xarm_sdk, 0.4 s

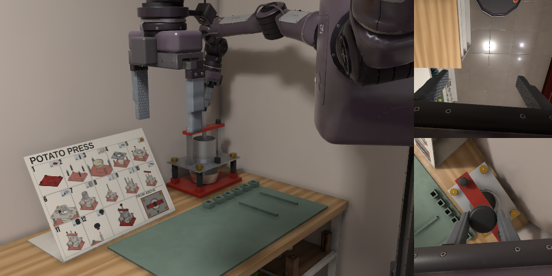R 475 -691 323, 22 10 -97, 41 -91 0, 42. L 379 278 482, 0 0 -100, -78 62 0, 110. Base. Camera 232 876 615, 14 -96 -26, -99 -14 -1
right.set_servo_cartesian([475.2, -691.4, 323.0, 179.9, -13.7, 24.2])
right.set_gripper_position(328)
left.set_servo_cartesian([379.2, 277.6, 481.7, 180.0, 0.0, -128.5])
left.set_gripper_position(850)
base.move(0.0, 0.0, 0.0)

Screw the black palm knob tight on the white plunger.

right.set_servo_cartesian([473.0, -691.2, 322.7, 180.0, -13.8, 22.6])
right.set_gripper_position(288)
left.set_servo_cartesian([377.1, 277.1, 482.4, 180.1, 0.0, -128.5])
base.move(0.2, 0.2, 0.0)
